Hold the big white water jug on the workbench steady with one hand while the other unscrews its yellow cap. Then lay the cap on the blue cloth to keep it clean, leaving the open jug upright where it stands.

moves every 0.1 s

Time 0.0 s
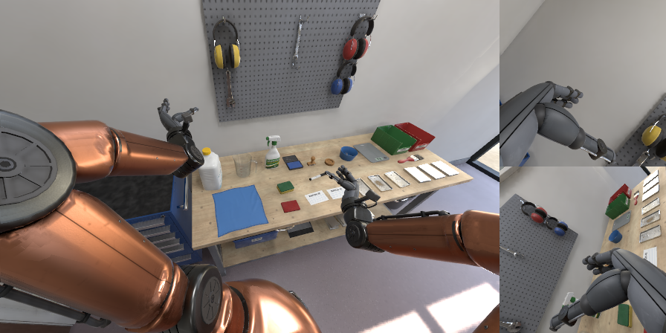C544 R576604350451482585580529553081t513490603i518589604m503590605r489590602e584544259 L448561382523488596596515478081t513510603i518411604m503411605r489410602e448528274

hold
R500501500 L500501500
R500506500e500506500 L500506500e500506500
R500512500e500513499 L500512500e500513499
R499518500e500518499 L500518500e500519499
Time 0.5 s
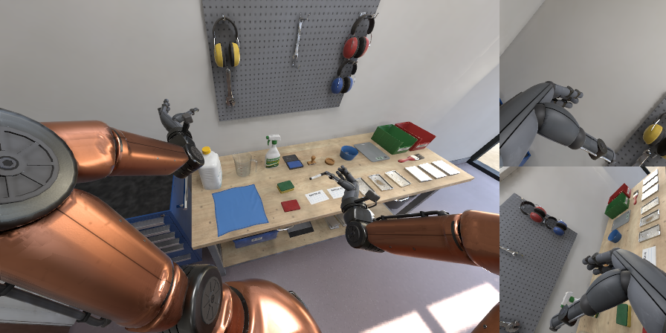C544 R576605350450482585580529553081t513490603i518589604m503590605r489590602e585544259 L448562382523488596596515478081t513510603i518411604m503411605r489410602e448528274

R500522499e500521501 L500522499e500521501
R500527499e501525504 L500526499e500522504
R500524500e501523503 L500524500e500521503
R500520500e500520500 L500521501e500520501
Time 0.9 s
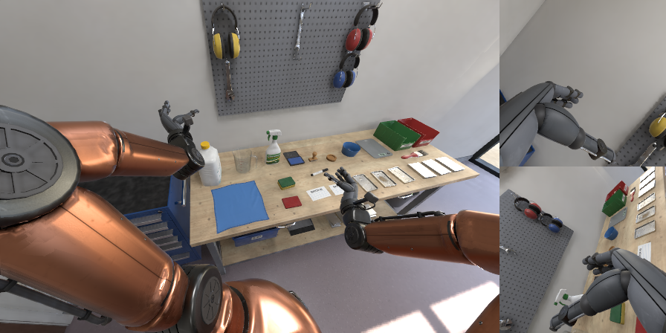C545 R575606350450482585580529553081t513490603i518589604m503590605r489590602e585545260 L448563382523488596596515479081t513510603i518411604m503411605r489410602e448528275

R500518500e500520499 L500519500e500520500
R500519500e500520500 L500519499e500520499
R500520500e500521500 L500520499e500520500
R500521500e500521500 L500521500e500520500
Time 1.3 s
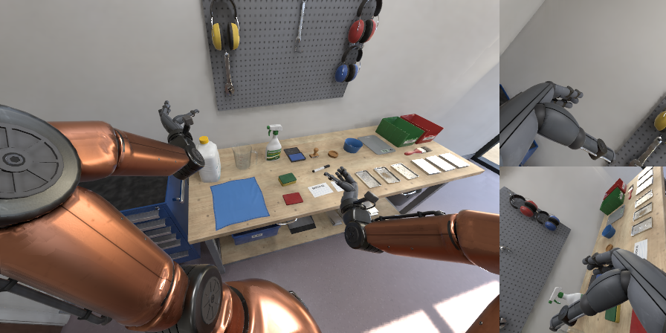C544 R575606350450482585580529553081t513490603i518589604m503590605r489590602e585545260 L448563382523487596596515479081t513510603i518411604m503411605r489410602e448528276

R500521499e500521500 L500520500e500521500
R500520499e500520499 L500519500e500521499
R500520500e500520500 L499520499e500521499
R500520500e500520500 L499520499e500521500
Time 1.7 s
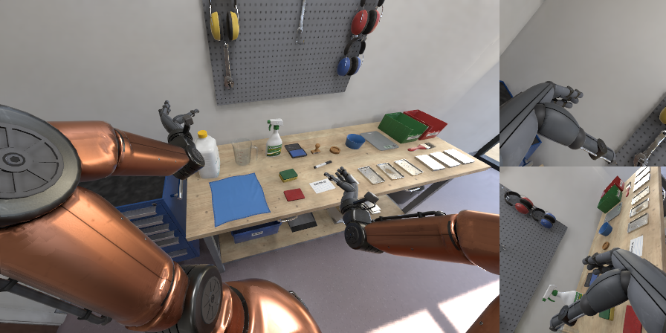C544 R576606350450482585580529553081t513490603i518589604m503590605r489590602e585545260 L448563382523488596596515479081t513510603i518411604m503411605r489410602e448528275

R500520500e500520500 L500520500e500520500
R500519500e500520499 L500519500e500520500
R500518500e499519498 L500518500e500520499
R500513499e498516495 L500514500e500520495
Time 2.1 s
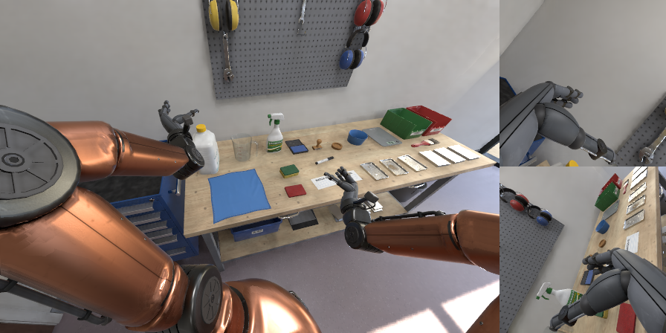C545 R576606350450482585580529553081t513490603i518589604m503590605r489590602e585546260 L448563382523488596596515479081t513510603i518411604m503411605r489410602e448529275

R500508499e498510496 L500508499e500514495
Re500504499
hold
hold
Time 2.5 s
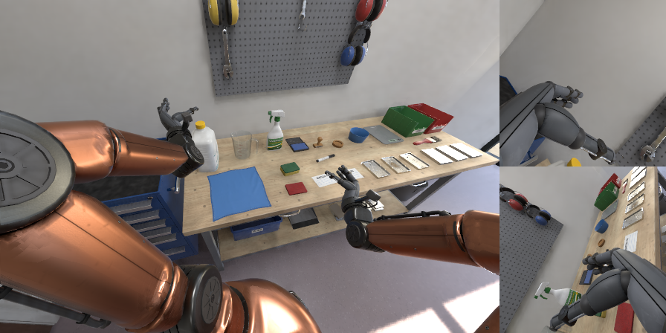C544 R576604350450482585580529553081t513490603i518589604m503590605r489590602e584544259 L448561382523487596596515479081t513510603i518411604m503411605r489410602e448528274

hold
hold
hold
L500500500r500504501
Li501500500m501500500r500523499
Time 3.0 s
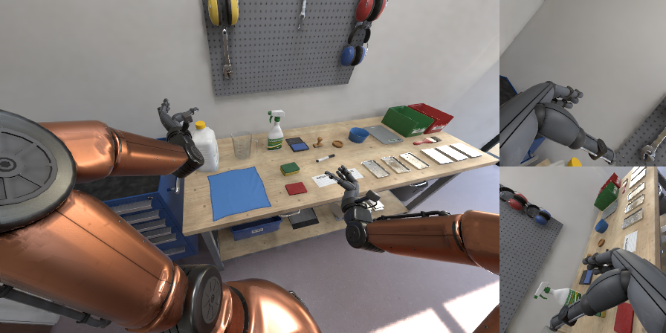C544 R576604350450482585580529553081t513490603i518589604m503590605r489590602e584544259 L448561382523488596596515479081t513510603i518411604m503411605r489412603e448528274

Li502500500r501551481
Lm502500500r502550460
Lr503530456
hold
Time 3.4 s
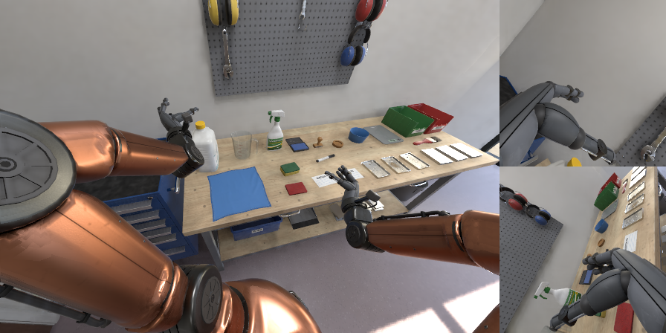C544 R576604350450482585580529553081t513490603i518589604m503590605r489590602e584544259 L448561382523488596596515479081t513510603i520411604m505411605r492467562e448528274

hold
Lr500500497
Ri500501500
Rt500495498i500506497m500503498r500501500
Rt500488494i500514493m500510495r500506497
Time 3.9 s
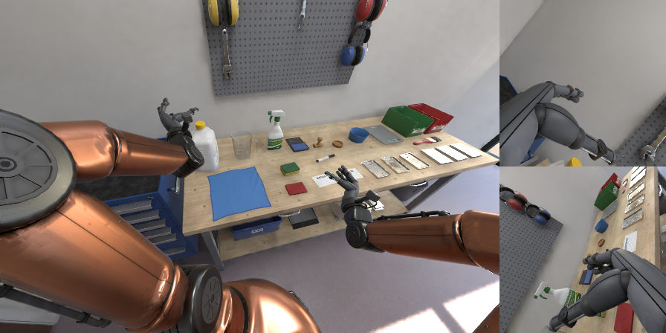C544 R576605350450482585580529553081t513489603i518590604m503590605r489590602e584544259 L448561382523488596596515479081t513511603i520411604m505411605r491467556e448528274

Rt498484490i500518488m500516490r500510494
Rt500484487i500517487m500517488r500517488
Rt500490491m500511491r500513491
Rt501495495m500506494
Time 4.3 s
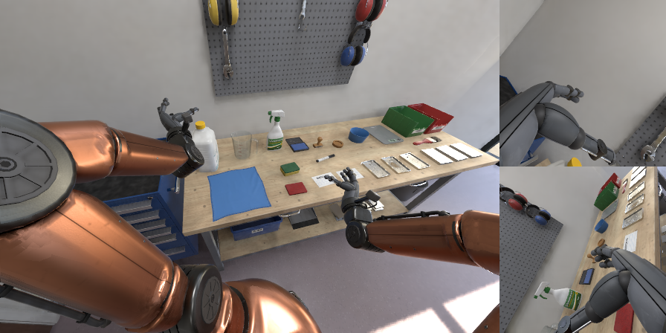C544 R576605350450482585580529553081t512470590i518609591m503609592r489607591e584544259 L448561382523488596596515479081t513511603i520411604m505411605r491467556e448528274

Rm500503498r500505495
Rt500499499
hold
L501498501500501501500
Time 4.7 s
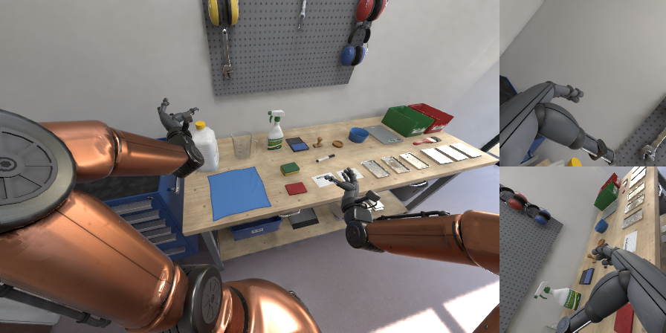C544 R576605350450482585580529553081t512469589i518610590m503611591r489610588e584544259 L448561382523488596596515479081t513511603i520411604m505411605r491467556e448528274

L504495502500502502500
L508491503500504503500
L512487504501506504500
L515484505501508505500e494502494
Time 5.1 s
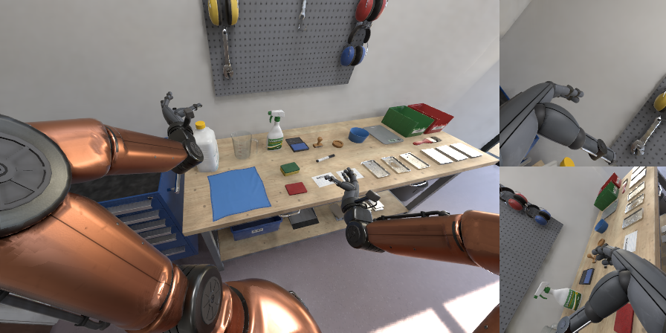C544 R576605350450482585580529553081t512469589i518610590m503611591r489611587e584544259 L453557383531488594594521472081t513511603i520411604m505411605r491467556e448528273

L519480506501510507500e491503492
R499499500 L521477505501511509500e492502492
L522475504502511511500e491502491
L523473502502512513500e489504491
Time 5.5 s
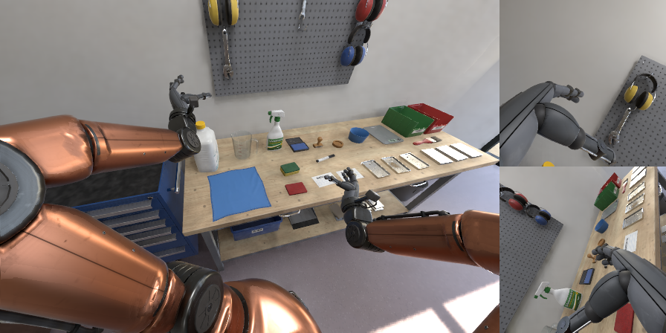C544 R575604350450482585580529553081t512469589i518610590m503611591r489611587e584544259 L463547385547492588584535458081t513511603i520411604m505411605r491467556e444529269

L523471501502513515500e487505489
L522471499503512517500e485506490
L520472497503511519500e482508492
L517474496503511520500e480510493
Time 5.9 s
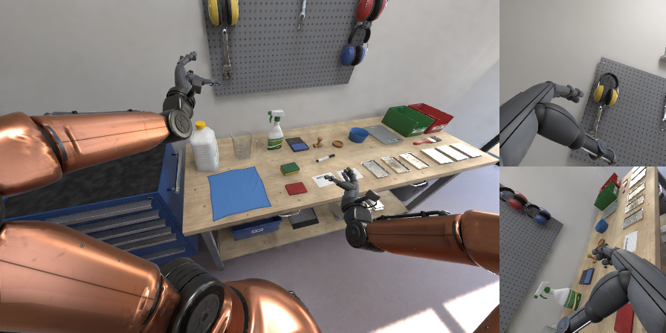C544 R575604350450482585580529553081t512469589i518610590m503611591r489611587e584544259 L473535384562504578563557447081t513511603i520411604m505411605r491467556e437531265

L512478495504509522500e478512495
L507482496504508523500e476514499
L502486498504506524500e475515502
R500500500 L496492502504504525500e474517506
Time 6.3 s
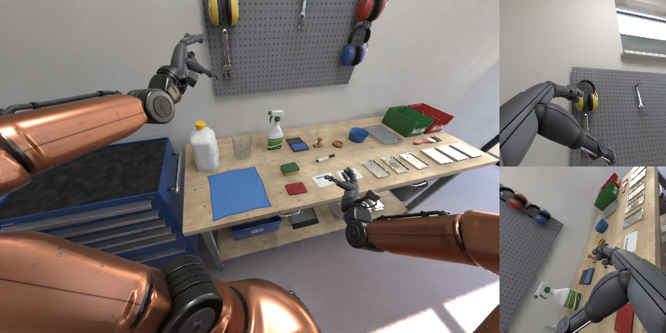C544 R575604350450482585580529553081t512469589i518610590m503611591r489611587e584544259 L475529383565524572533577446081t513511603i520411604m505411605r491467556e427537265

L490499506503503525500e474520510
L486506510502501525500e475521514
L482513515502499526500
L479519520501498526500
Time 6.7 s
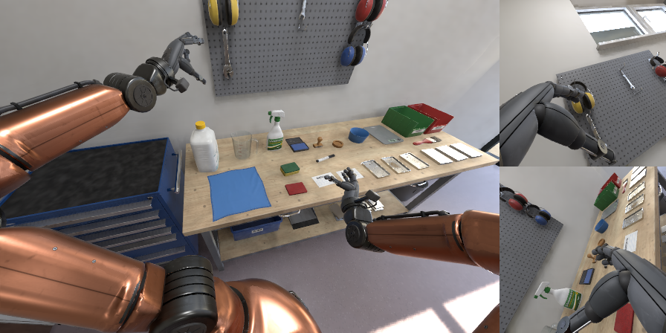C544 R575604350450482585580529553081t512469589i518610590m503611591r489611587e584544259 L467533389552545573500585448081t513511603i520411604m505411605r491467556e417546271

L478526525499497526500
L478532529497497526500
L479537532496496526500e488525533
L480542534495496525500e493524534
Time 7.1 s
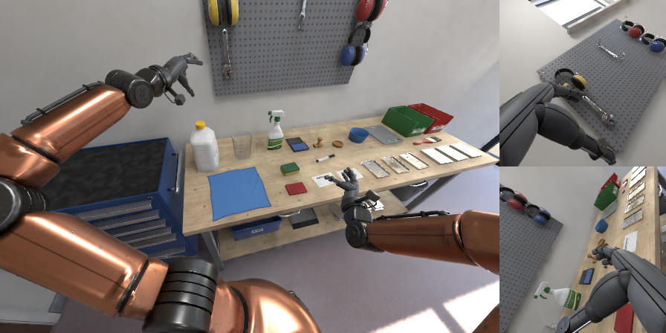C544 R576604350450482585580529553081t512469589i518610590m503611591r489611587e585544259 L457549402526564572471577443081t513511603i520411604m505411605r491467556e410557284

L482544534494496525500e497522534
L486546532493496525500e501520535
L489546531492497525500e505518534
L492545529492497524500e509517534
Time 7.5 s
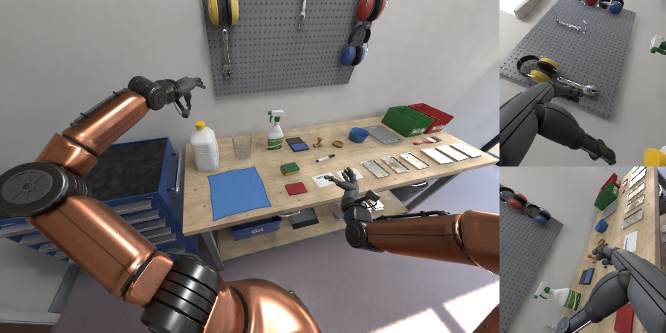C545 R575604350450482585580529553081t512469589i518610590m503611591r489611587e584544259 L449570416496576564449554433081t513511603i520411604m505411605r491467556e410567299

L495543526492497523500e511516532
L497540523492498522500e513513530
L499535520493499521500e514512528
L501531517493499519500e514512525
